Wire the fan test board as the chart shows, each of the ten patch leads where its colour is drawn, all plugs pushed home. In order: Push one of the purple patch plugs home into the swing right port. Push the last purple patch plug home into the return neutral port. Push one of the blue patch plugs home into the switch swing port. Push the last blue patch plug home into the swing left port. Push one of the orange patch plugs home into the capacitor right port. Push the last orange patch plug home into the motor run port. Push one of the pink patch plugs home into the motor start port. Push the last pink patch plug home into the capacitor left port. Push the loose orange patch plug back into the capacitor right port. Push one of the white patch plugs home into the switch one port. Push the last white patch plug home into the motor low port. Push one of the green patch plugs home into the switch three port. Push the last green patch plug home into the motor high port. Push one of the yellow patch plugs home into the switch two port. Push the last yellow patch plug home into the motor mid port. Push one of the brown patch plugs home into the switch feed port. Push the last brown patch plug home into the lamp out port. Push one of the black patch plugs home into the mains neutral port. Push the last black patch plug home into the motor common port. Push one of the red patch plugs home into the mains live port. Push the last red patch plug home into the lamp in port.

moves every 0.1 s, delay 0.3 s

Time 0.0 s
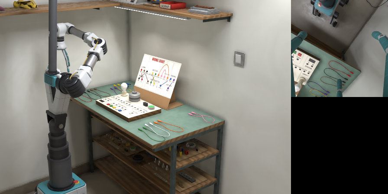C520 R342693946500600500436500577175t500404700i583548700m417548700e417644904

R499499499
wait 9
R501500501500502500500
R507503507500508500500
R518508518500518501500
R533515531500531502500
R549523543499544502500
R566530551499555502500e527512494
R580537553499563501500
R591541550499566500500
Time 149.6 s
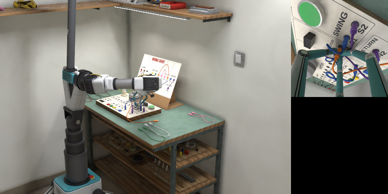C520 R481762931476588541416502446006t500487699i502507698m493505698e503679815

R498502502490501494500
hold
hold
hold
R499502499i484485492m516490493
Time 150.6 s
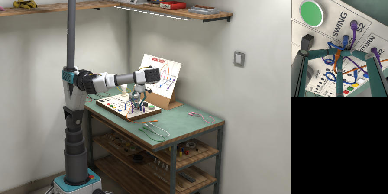C520 R481763931486596523416501446006t500487698i502507698m493505698e504671829

R496482505488500492500t500505498i491494497m506493497
Rt500508497i486492496m510491495
R499498501i491495497m506493497
R499503500t500504499i492497497m505494497
R499506500t500495502i502503502m496500502
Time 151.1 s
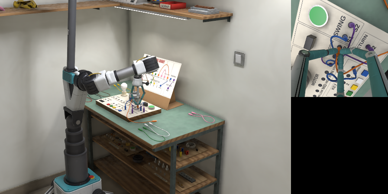C520 R481757931500600501416500446002t500490698i505502698m496506698e502659847

R499506500t500500502i498501502m499498502
R499505500499500500500
R499499501500500500500t500504501i494499500
Rt500499500i492498499m498498503
Ri492498498m499498502
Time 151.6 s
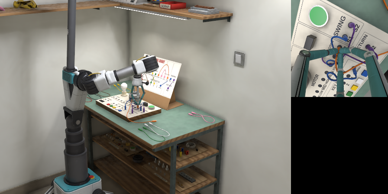C520 R481757932500600501416500446002t500490699i508502700m499504697e502658848

Ri492498498m501496501
hold
R499501500501500501500i503505498m492502501
R500501500507500503500t500496500i506507498m486505501
R500500500512500506500m484505501
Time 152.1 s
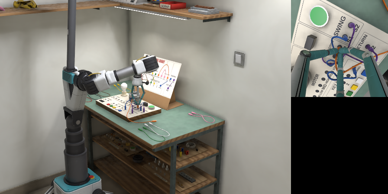C520 R481756932500600501416500446001t500489700i507500702m499503699e502658848

R500499501516500508500m483503502
R499498501516500508500m485501502
Rm487500502
Rm488499502
R497497503502500501500
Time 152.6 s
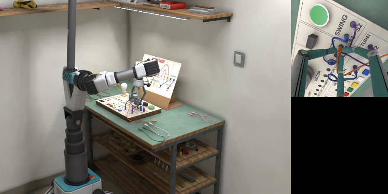C520 R482757932493599513416502446015t500485700i512507700m490509699e503662840

Rt500504500i496498500m494499501
Rt500505500i495497500m498500500
Rt500505500i495497500
R497497502t500505500i495497500m498499500
Rt500505500i495497500
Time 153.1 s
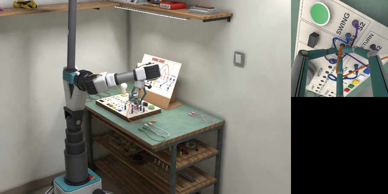C520 R482757933490597520416503446014t500488700i511506700m487509699e504666833

Rt500505500i499500499
Rt500505500
Rt500506500
Rt500503498i493496498m503496499
Rt500507497i487492496m509492497
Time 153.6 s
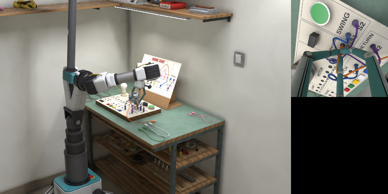C520 R482757933490597520416503446006t500495700i508504700m488509699e504666833

Rt500509496i486492495m510491496
hold
Ri487493495
hold
hold
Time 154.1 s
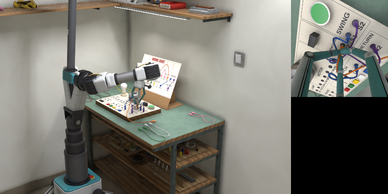C520 R481757933490597520416503446003t500497700i507503700m490508700e504666833

R498498500499500499500
R499498499496500498500
R499499499493500496500
R500500500490500495500
R499502501488500494500t500506497i491495496m506494497
R499503502487501494500
R498506502489501495500t500507497i490494496m507494497
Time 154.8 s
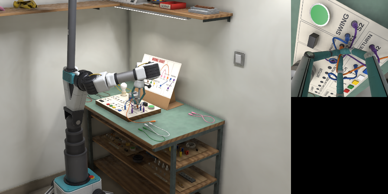C520 R482757932492598517416502446002t500497700i506503700m490508700e504665835

R499509501t500509497i489493496m508494497e497495521
R499511500496500498500m509493497e500501510
R500514498e501503504
R500515499i488493495e503509502
R500515498e503509500
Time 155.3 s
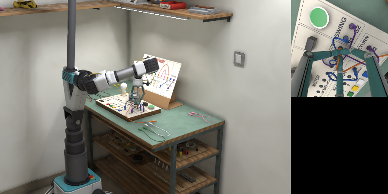C520 R482758932499600502416500446002t500496699i505503699m490508699e502660848

Ri489494496m508494497e502506500
R499511499t500508498i490494497m507494498
hold
hold
hold
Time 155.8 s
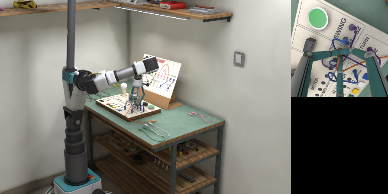C520 R482760932500600501416500446002t500496699i505503699m490507698e502660849

R499508499
R499505499m506494498
R499500499t500503499i494497498m504496499
R499496499t500498499i499499499m503496500
R499491499t500489500i507504500m497500501
R499486499t500486500i510506500m494502501
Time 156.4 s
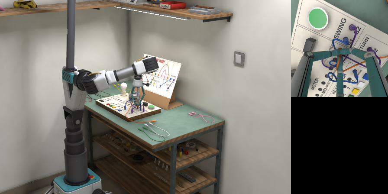C520 R482759932500600501416500446002t500497699i505503699m490508698e502660850

R498477500i510506501m493502500
R498469500t500498500i502501500m496499500
R498460501t500500501i501500500m496499500
R498456501t500501500
R498459500e494484491
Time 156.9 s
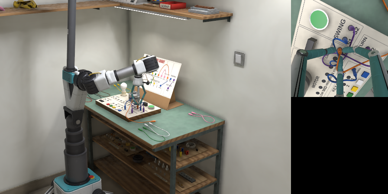C520 R483756932500600500416500446021t500482699i515509700m487510699e502658848

R498468500m501500500e495488494
R499480500t500499500m502500500e497492494
Ri499500500
hold
hold
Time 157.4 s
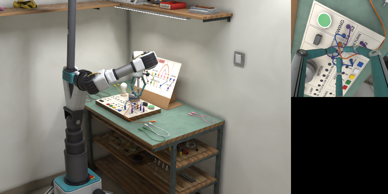C520 R482739932500600500416500446023t500483699i516509700m483509700e499652846

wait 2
R501495496
R505490491
R511486482500499500500
R517484473500498500500
R524483462500497500500
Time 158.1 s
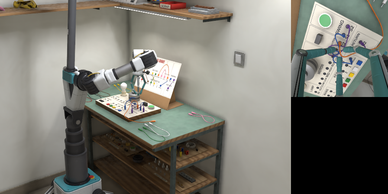C520 R482737932500600500416500446022t500482699i515509700m485509699e499650845

R530485453500496500500
R534491446500495500500e496513442
R535500444500494499500
R533514449499494499500
R529526455499494499500
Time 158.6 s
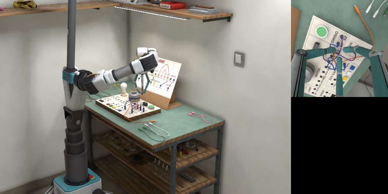C520 R491731919500600501417500444022t500482699i515509700m485509699e499652830

R523540464499494500500
R518548471499494500500
R512550479e500523484
R509546485499497499500
R505535491500498499500
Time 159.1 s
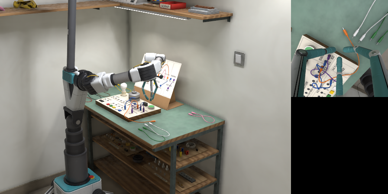C520 R505738898500600501423500436022t500482699i515509700m485509699e497661809

R503525493
R501513497
hold
hold
hold
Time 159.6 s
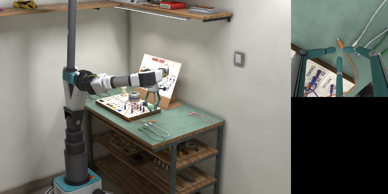C520 R510756891500600500426500433022t500482699i515509700m485509699e497669804

hold
R498506500
R498514501500501500500
R498526502500503500500
R498533502500504500500
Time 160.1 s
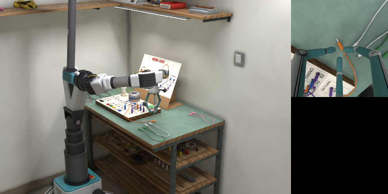C520 R510758891500600500426500433022t500482699i515509700m485509699e497670804

R498534502e506517505
R498528501e504517504
R498519501
R498511500500500500500
hold
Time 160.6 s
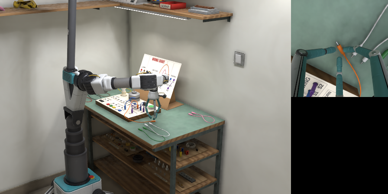C520 R510770892500600500424500435022t500482699i515509700m485509699e499674806

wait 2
R499500500
Rt500503500i498498500m502499500
Rt500505500i496497500m504498500
Rt500505500
Rt500505500i495497500m504498500
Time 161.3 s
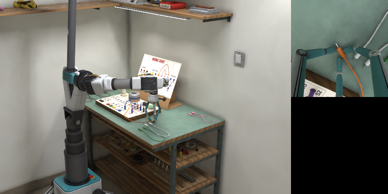C520 R510774892500600500424500435022t500482699i515509699m485509699e500677807

Rt500501500i499499500m505498500
Rt500499500m505497500
Rm505497500
Rm506497500
Rm506497499
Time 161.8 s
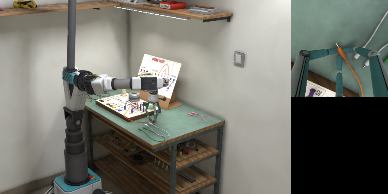C520 R510774892500600500424500436014t500488700i514508700m489506700e500677807

Rt500503499i495498498m505497498
Rt500507498i490495497m509495496
Rt500506498
hold
hold
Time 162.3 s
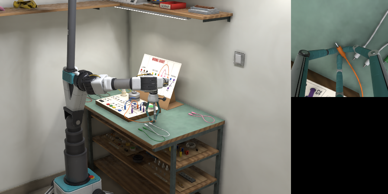C520 R510774892500600500424500435013t500488699i515507700m492505700e500677807

R499499500
R498496500t500506498i488493496m510496496
R497488501500495499500i487492495m512496495
R495477502500489499500t500506498i486492495
R491463503501478498500t500506498i485492494m511497496
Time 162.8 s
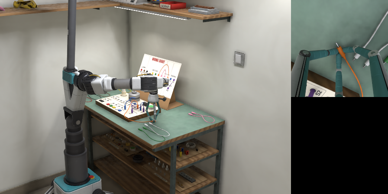C520 R510774892500600500424500436009t500490698i514508700m493502699e500677807

R488451504501468498500
R484440505501456497500m511498496
R480433506500447496500e493481492
R474436508500440495500e494481498
R466445511499437495500e496481500
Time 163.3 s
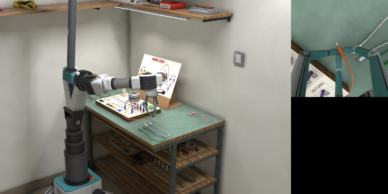C520 R507761893502600501444502417007t500492698i513507700m494501698e498674805

R455460515498436495500e499482509
R447472518497436494500
R438485521497438494500i487491495m512500497
R433496522497442494500
R434510520498450495500e507489535
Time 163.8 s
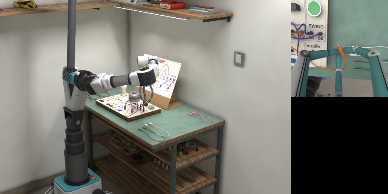C520 R494738897507600505530502405007t500492698i513508700m494500698e496666805

R439521517498460496500
R446533512499473497500
R452542507499483499500m511496495
R460545503
R468543500e507511530
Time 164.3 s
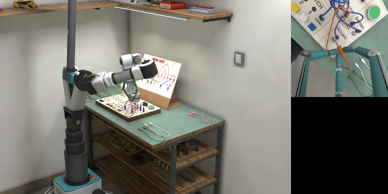C520 R468740906511599508588494452006t500492698i514507700m495501699e499659820

R476534498e505510522
R483525498
R489513499
hold
hold
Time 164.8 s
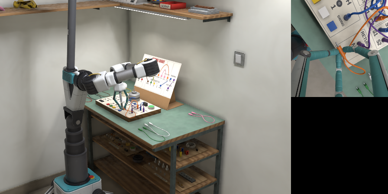C520 R454758906511599508592493462006t500492698i514507700m495500698e503661837

hold
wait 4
R498504500
R497508500501499499500
R496513499i486494495m509497496
R496514499501499500500
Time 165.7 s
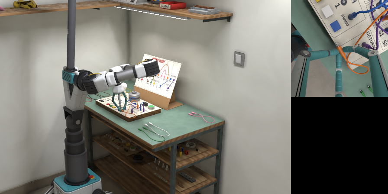C520 R452760906511599508592493461006t500492698i514507700m495500698e503662840

R497511499
R498507500t500504499i487493496m509497497
hold
R498501500
hold
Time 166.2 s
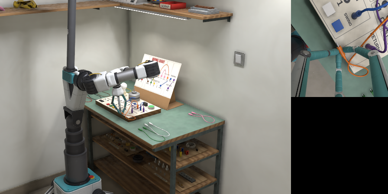C520 R451765906511599509592493462006t500492698i514507700m495501698e504665841

hold
R499501499504499502500t500502499i490494496m507499498
R500501498508498505500t500501500i491495497m505500499
R502501495515497510500i493496497m504500499
R503502494520496513500t500500501i494496498m503501499
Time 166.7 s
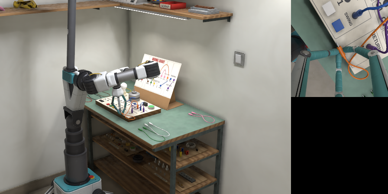C520 R451766906511599510592493462007t500492698i514507700m495501698e504666841

R503503493523496516500
R503504493525495516500i495497499m502502500
R503504494525495516500t500500499
R503505494525494516500
R502505495525494516500m502502500
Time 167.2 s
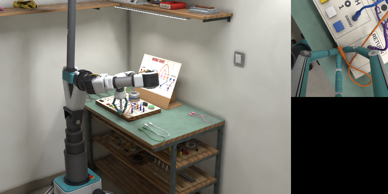C520 R451766905496595530593514467008t500491699i515508700m494500698e501676812

R503505496525494517500t500499501i494498499m502501500
R504505497525495516500
R506506498523496514500
R506506498520498512500
R505505498516498509500m502501499
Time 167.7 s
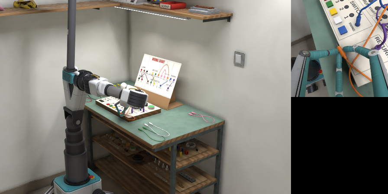C520 R450766905470575560588546486009t500490698i515507700m494502699e481692776

R503503499511499506500t500501499
R501501500i496500499
hold
R499499500501500500500i497500499
Rm501501500
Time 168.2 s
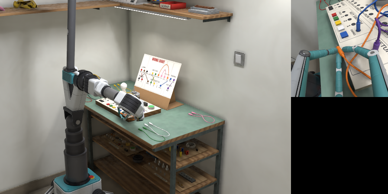C520 R452767905456549575578562505010t500488700i514506700m493502699e474695769

hold
hold
R499497500500500499500
R498494501499500499500t500506498i492496497m506497498
R498486503497500496500t500511496i485492494m513493494
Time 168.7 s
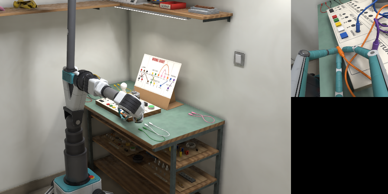C520 R452767905455547576577563507010t500488699i514506700m493502699e474695769

R496477505493500494500t500515495i479488491m520489491
R496467509489501490500i479487491
R496461511486501487500
R497459515483502484500t500511496m517492493
R498459521479503481500t500512495i479486490m518492492
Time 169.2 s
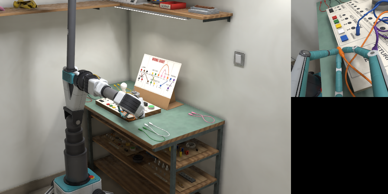C520 R452763905457553574580559504005t500492698i512507699m495500698e473695769

R500460526477504479500
R502464532476504477500
R502469536477504477500
R501474538477504477500t500507498i486490494m512496495
R501480542477504478500
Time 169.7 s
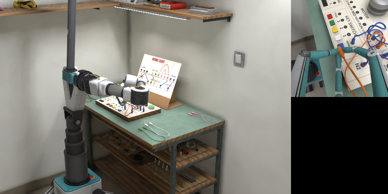C520 R453747912477579556593535489005t500492698i512507699m495500698e486688782

R500487546477503478500e509448626
R501493550477503478500e494458626
R501498554477503477500t500510497i483488493m515495494e478463625
R502502558476503476500t500511496i481487492m517494493
R502508558476502476500t500513495i479486490m519493491
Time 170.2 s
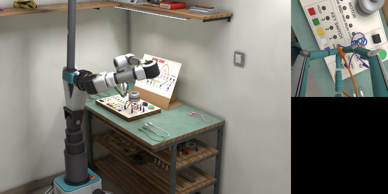C520 R456740928509596526598497478006t500491698i513506699m495500698e503663833

R502517554479502478500
R502525545483501482500
R501530531489501487500m518493492
R501531519493500492500t500511496i481487491m516494493
R501527508497500496500t500509497i483488492m515496494
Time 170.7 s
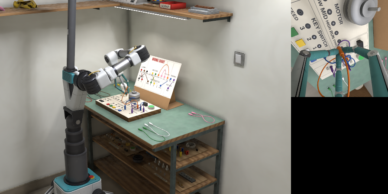C520 R460743949541591492589458482005t500492698i513506699m495500698e487652886

R500521503t500507498i486489494m513497496
hold
Rm513497495
hold
hold
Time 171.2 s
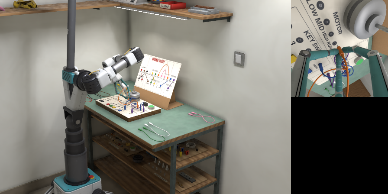C520 R461754956549585484585449486006t500491698i513506699m495500698e478658903

hold
hold
R500501499500500502500
R502504498499500504500
R505508496498500507500
R507510495498500508500
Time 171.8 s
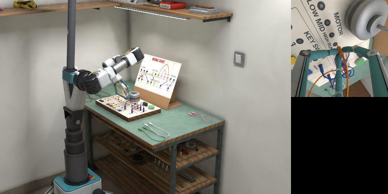C520 R461755956549586484585449486006t500491698i513505699m495500699e478659903

R506509495498500508500
R504508496
R502507498499500503500
R500506500
R499504500
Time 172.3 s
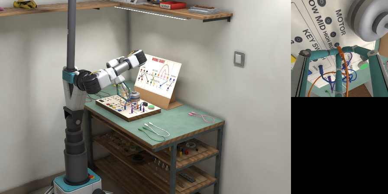C520 R463759954540590482589457487006t500491698i513505699m495500699e483662900

R499503500
Rt500510497i483489493m515495494
Rt500511496i481487491m517494492
Rt500512495i479485490m519493491
hold
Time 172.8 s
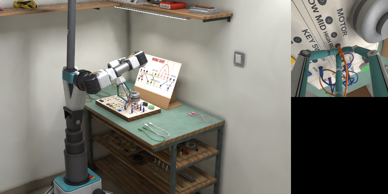C520 R463761953539590481590459487006t500491698i513506699m495501698e484664899

hold
R499502500t500511496
R499503500
R499505500501500502500
R500506500502500504500
R501506499504500509500
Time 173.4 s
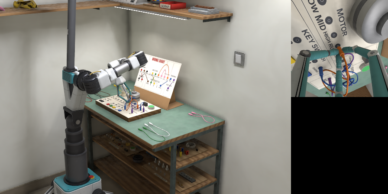C520 R464761953539590481590459487005t500492698i513506699m495501698e484664899

R502504498506500512500
R502504498506500513500
R502503498505500510500
R500503500503500507500
hold
